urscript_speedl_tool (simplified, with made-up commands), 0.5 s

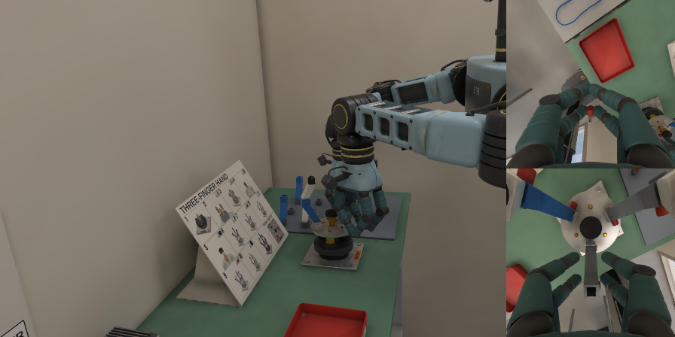R 210 489 1182, 0 100 1, 78 -1 63, 29, tips 19 -22 131, 19 23 131, -19 22 131, -19 -22 131. L 169 383 805, 0 100 0, -61 0 79, 0, tips 19 3 130, 19 -7 131, -19 -11 131, -19 11 131. Base. Camera 674, -3 29 96, 100 10 0

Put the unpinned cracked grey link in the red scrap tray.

right: speedl(in_tool([0.002, 0.000, 0.005, 0.00, 0.00, 0.00]), a=5)
right: rq_move(190)
right: set_thumb([0.000, 0.000, 0.000])
right: set_index([0.000, 0.000, 0.000])
right: set_middle([0.000, 0.000, 0.000])
right: set_ring([0.000, 0.000, 0.000])
left: speedl(in_tool([0.000, 0.002, 0.001, 0.00, 0.00, 0.00]), a=5)
left: rq_move(254)
left: set_thumb([0.000, 0.000, 0.000])
left: set_index([0.000, 0.000, 0.000])
left: set_middle([0.000, 0.000, 0.000])
left: set_ring([0.000, 0.000, 0.000])
set_base([0.000, 0.000, 0.000])
